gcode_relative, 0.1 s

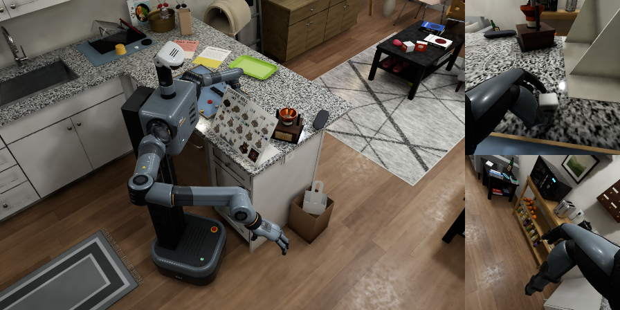R 627 -446 314, 0 0 -100, 100 7 0, 96, tips 16 -13 122, 29 106 123, 6 107 124, -18 107 121. L 172 623 17, -14 -54 -83, -99 12 9, 29, tips 17 -15 123, 26 -77 125, 6 -44 75, -13 -40 66. Base. Camera 739 -1152 1494, -23 66 -71, 95 30 -2

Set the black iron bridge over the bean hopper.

T2 G91 G1 X0.8 Y-0.5 Z0.0 A0.0 B0.0 C-0.5 S26.3
T2 M100 (thumb) 0.1 -2.9 0.0
T2 M100 (index) -0.1 2.8 0.0
